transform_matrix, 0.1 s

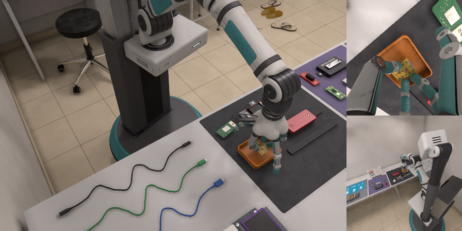R 684 -134 45, 0 1 -100, 21 98 1, 26, tips 0 -21 145, 89 -29 145, 11 18 145, -11 18 144, -90 -29 145. Base. Camera 884 -683 811, -48 44 -76, 70 71 -3
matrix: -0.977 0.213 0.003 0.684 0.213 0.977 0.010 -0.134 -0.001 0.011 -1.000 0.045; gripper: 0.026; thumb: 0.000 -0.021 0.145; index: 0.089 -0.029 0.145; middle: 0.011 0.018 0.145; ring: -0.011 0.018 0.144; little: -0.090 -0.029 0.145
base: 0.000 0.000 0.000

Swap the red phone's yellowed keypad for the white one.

matrix: -0.977 0.212 -0.024 0.682 0.213 0.976 -0.034 -0.136 0.016 -0.038 -0.999 0.039; gripper: 0.011; thumb: 0.000 -0.012 0.140; index: 0.090 -0.029 0.145; middle: 0.008 0.011 0.141; ring: -0.008 0.012 0.141
